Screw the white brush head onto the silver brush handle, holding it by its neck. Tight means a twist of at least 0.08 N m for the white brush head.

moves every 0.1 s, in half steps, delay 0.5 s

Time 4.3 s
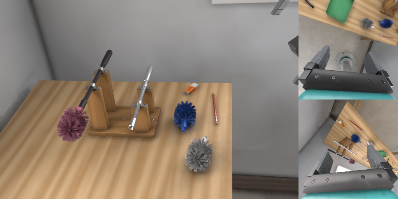C536 R570613512452588502558534426094 L562611392457590508507494600094

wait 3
R498502500502500500500
R499504502504498501500
R497506503504496501500
R497508503507496502500
R494510501507496502500
R494510501509496502500
R495510503509496502500
R493512504511494503500
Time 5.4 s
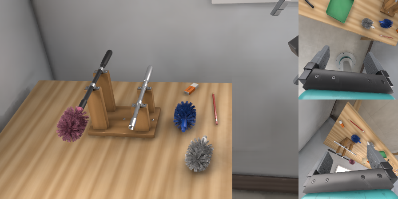C536 R569613513452588503558535427094 L562611392457590508507494600094

R491514504511492503500
R490514502514490505500
R490514502514490505500
R488514503514490505500
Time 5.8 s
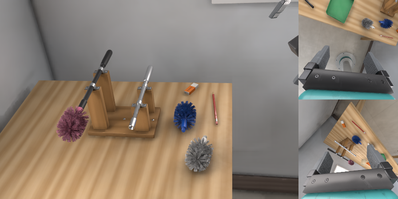C536 R568615513450587507560540431094 L562611392457590508507494600094

R484514504516488506500
R484516502516486506500
R484516500516486506500
R483516498516484506500
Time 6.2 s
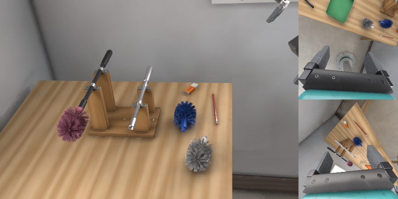C536 R567618514447584511563547438094 L562611392457590508507494600094

R483516496516482508500
R481516497516480508500
R480516493516480508500
R479516491516478508500
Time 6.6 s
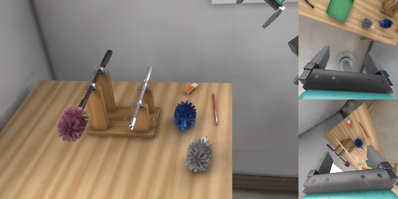C536 R564621515443581515566556450094 L562611392457590508507494600094

R478516487516476508500
R478516485516474508500
R477518481516472506500
R476516479516470506500
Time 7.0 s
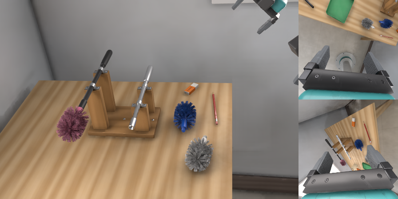C536 R559625514435574516568566469094 L562611392457590508507494600094

R478516477516470506500
R479520474516468506500
R483520471514466505500
R484522467513464503500
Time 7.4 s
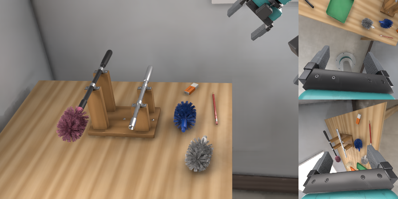C536 R555629511429569513568572488094 L562611392457590508506494600094

R484522467515464502500
R486524467515464501500
R489524464515464501500
R490528461514462499500
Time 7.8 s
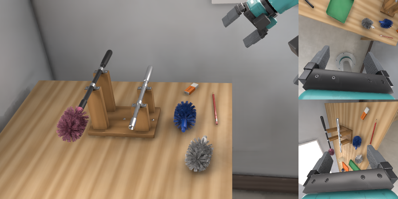C536 R550633506424564503564576513094 L562611392457590508506494600094

R493528463516460498500
R495530464516460496500
R497530464517462494500
R499530463518462491500
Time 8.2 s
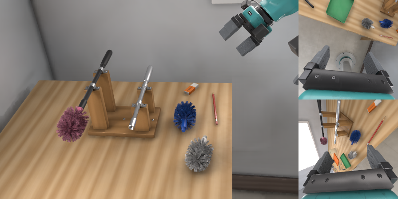C536 R546638498424564487555573541094 L562611392457590508507494600094

R501530463518460491500
R502532468519462493500
R503534470521462493500
R503534470522464490500
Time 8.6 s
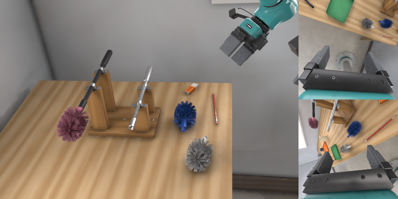C536 R545645490432568472540566563094 L562611392457590508506494600094

R503532472522464490500
R504532476525464492500
R503530481525466492500
R501528479527466491500
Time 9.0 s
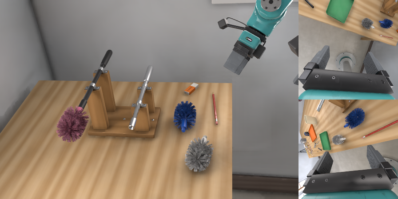C536 R545652482446576464522554581094 L562611392457590508506494600094

R498526484527468493500
R498526484528470495500
R496522484528472495500
R494520485528470497500
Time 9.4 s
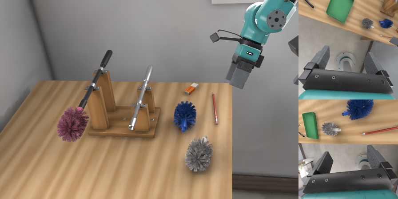C536 R546659477462586466501537593094 L563611392457590508507494600094

R492520485527472500500
R492516485527474501500
R490514484527474501500
R488512484527474501500
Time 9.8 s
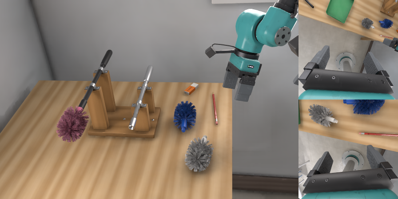C536 R546664473472593475481520596094 L562611392457590508507494600094

R485512483526476504500
R485508481524478506500
R485508479524478506500
R482506478523478509500
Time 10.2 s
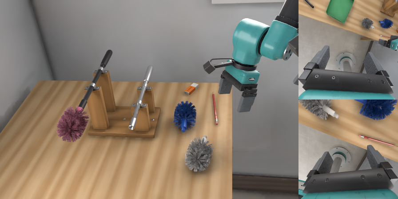C536 R544668470477597490461500592094 L562611392457590508506494600094

R482504476521478509500
R484504475519478510500
R485502475519480510500
R485502475517482510500
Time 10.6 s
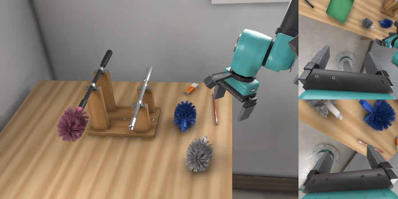C536 R541671466475597507443480580094 L562611392457590508506494600094

R485500473516482513500
R487498472513482511500
R488500470513484511500
R489500472513484511500
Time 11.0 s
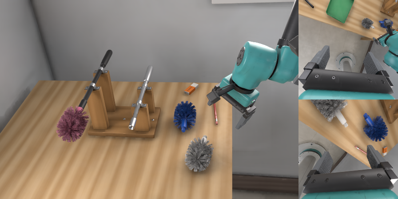C536 R537672461467593516433466566094 L562611392457590508506494600094

R491500471511484510500
R491498473509486510500
R492498475509488510500
R494498475506488509500
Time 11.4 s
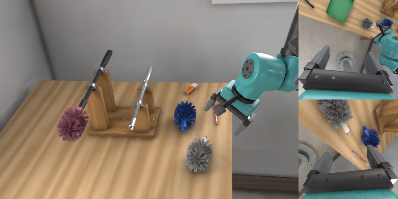C536 R534672454456587522428451550094 L562611392457590508507494600094

R494498477506490507500
R495498481506490507500
R496500483504492507500
R499500486503492505500
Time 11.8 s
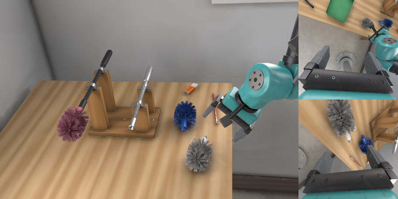C536 R532671448447581524428442537094 L562611392457590508507494600094

R499500486503494505500
R498500490501496504500
R498500492500496502500
R499498496
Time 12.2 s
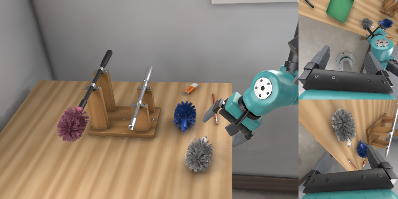C536 R531671444441578523428437529094 L562611392457590508506494600094

hold
hold
R500500500500500500460
R500500500500500502460
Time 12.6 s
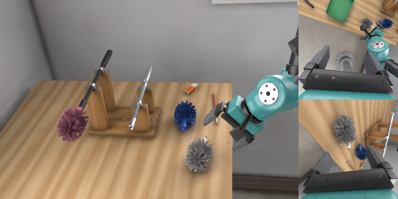C536 R530671441437575522429434525094 L562611392457590508507494600094

R500500500500500500460
hold
R500500500500500500500
hold
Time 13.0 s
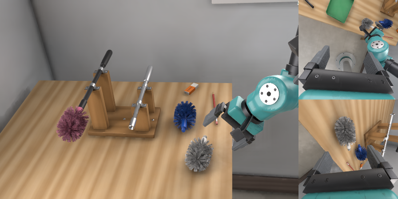C536 R530671440437575521429433524094 L562611392457590508507494600094

hold
hold
hold
hold
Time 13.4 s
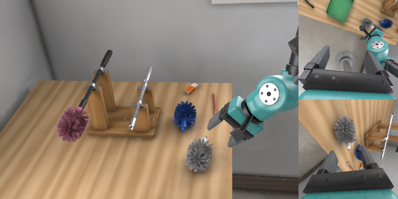C536 R530671440437575521429433524059 L562611392457590508507494600094

R499504504500500500497
R497510511500500500490
R493520522500502500500
R489526532500502500495
R485530532
R482534527500502500500
R476536520
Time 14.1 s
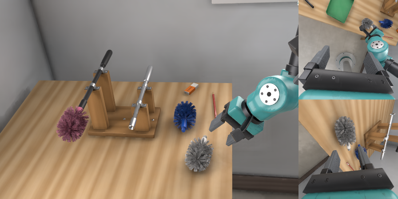C536 R530672441437574521430433524044 L562611392457590508507494600094

R472534513
R473532509
R477528506
R483520504
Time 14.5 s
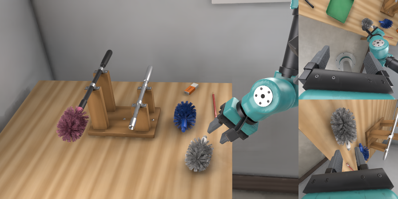C536 R528676447437574522430433525036 L563611392457590508507494600094

R486516503
R490510502
R494506501
hold
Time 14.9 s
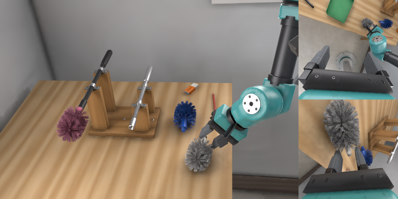C536 R522684450437575523430433525036 L562611392457590508507494600094

hold
R500500500500500500464
hold
hold
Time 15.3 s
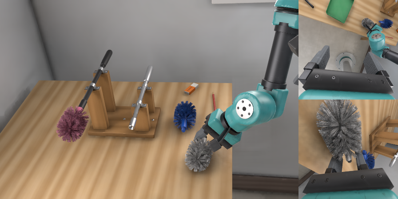C536 R519688451437575523430433525036 L562611392457590508507494600094

hold
hold
hold
hold
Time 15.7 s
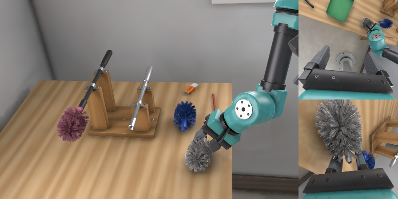C536 R519688451437575523430433525031 L562611392457590508507494600094

hold
R498490499
R493480498
R484466492500498500500
R474454486500498498500
R458446480500496498500
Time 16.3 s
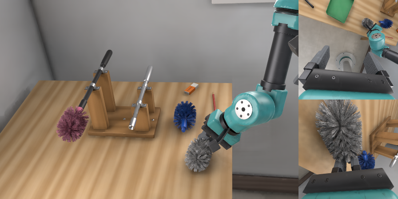C536 R519688451437575523430433525015 L562611392457590508507494600094

R442442475499494496500
R433452471499494496500
R425460465499492496500
R420470466499492496500
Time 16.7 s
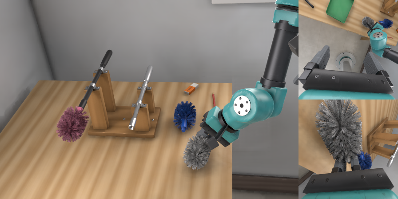C536 R517684450437575522430433525015 L562611392457590508507494600094

R415474465499492496500
R414482468499494496500
R415488472499494496500
R418492477500494498500
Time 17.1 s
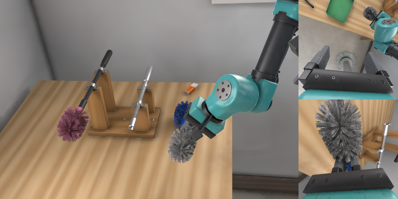C536 R503672444439577519426436522015 L562611392457590508506494600094

R426496483500494498500
R439500495500496498500
R453504503500496498500
R471504509
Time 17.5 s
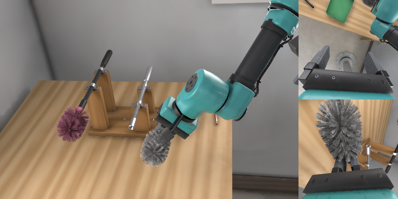C536 R487667438441579515423439519015 L563611392457590508506494600094

R483504508
R492502508
R498504507
hold
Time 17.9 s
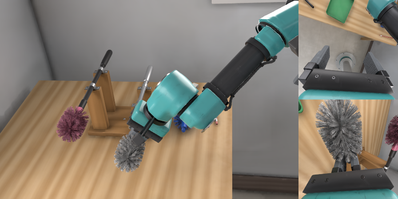C536 R471666434442581512421441516015 L562611392457590508506494600094

hold
hold
hold
hold
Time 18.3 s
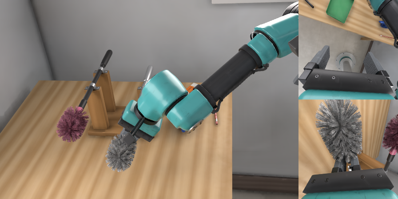C536 R467667436442581511421441515015 L562611392457590508507494600094

R500502502
R504504507
R505504513
R506504515500498500500
R505502513
R504500509
hold
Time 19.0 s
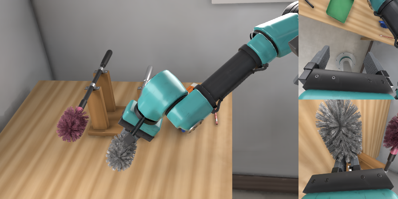C536 R467668437442581511421441515015 L562611392457590508507494600094

R500502502
hold
hold
hold
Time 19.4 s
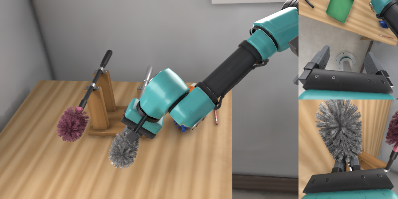C536 R468668439442581511421441515015 L562611392457590508507494600094

R500500502
R501500504
R501500506
R502500508
R500500510
R500498510
R502500508
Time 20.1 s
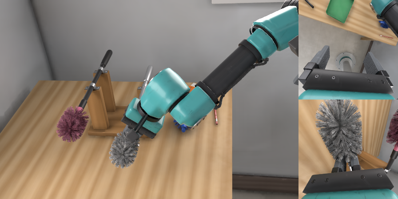C536 R468668440442581511420441515015 L562611392457590508507494600094

R502500508
R501502506
R503502503
R503502503
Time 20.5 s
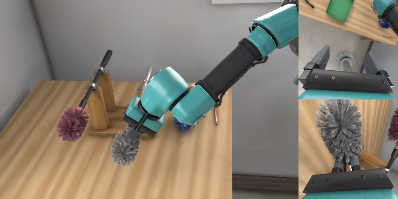C536 R468668442442581511420441515015 L562611392457590508507494600094

hold
L500500500
hold
hold
R501500504501502506500
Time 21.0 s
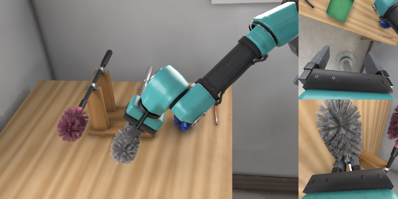C536 R469668443442581510421441514015 L562611392457590508507494600094

R499498504503502514500
R497498505503502520500
R497498505504502524500
R497498505505502528500
R497498505505502530500
R497498505505502530500
R497496505505502530500
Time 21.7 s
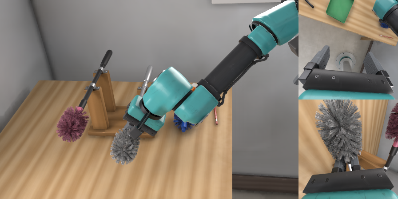C536 R468668443436576512425435513015 L562611392457590508507494600094

R497496505506502532500
R497496505504502534500
R497496505504502534500
R497496505504500534500
